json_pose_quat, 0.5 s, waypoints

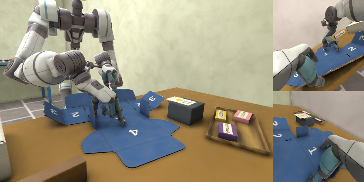R 837 -57 20, -13 19 -97, 86 52 -2, 84, tips 22 -13 151, 21 129 153, 8 54 93. L 637 41 73, 40 -3 -91, -91 -1 -40, 44, tips 20 -12 153, 22 -99 155, 8 -55 93. Base. Camera 1387 -275 276, -82 52 -24, 53 85 4
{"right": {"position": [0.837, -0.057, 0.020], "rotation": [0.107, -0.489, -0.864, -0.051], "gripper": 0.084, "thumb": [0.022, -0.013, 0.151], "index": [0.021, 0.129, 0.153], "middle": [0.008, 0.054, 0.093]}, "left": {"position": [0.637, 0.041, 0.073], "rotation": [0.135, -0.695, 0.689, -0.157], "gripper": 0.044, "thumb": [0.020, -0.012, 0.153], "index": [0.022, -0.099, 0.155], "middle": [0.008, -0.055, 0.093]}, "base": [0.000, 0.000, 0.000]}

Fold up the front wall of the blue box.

{"right": {"position": [0.837, -0.056, 0.010], "rotation": [0.101, -0.488, -0.865, -0.066], "gripper": 0.080, "thumb": [0.020, -0.009, 0.152], "index": [0.022, 0.134, 0.151]}, "left": {"position": [0.709, 0.043, 0.073], "rotation": [0.019, -0.708, 0.698, -0.104], "gripper": 0.034, "thumb": [0.024, -0.023, 0.152], "index": [0.021, -0.099, 0.155], "middle": [0.008, -0.055, 0.092]}}
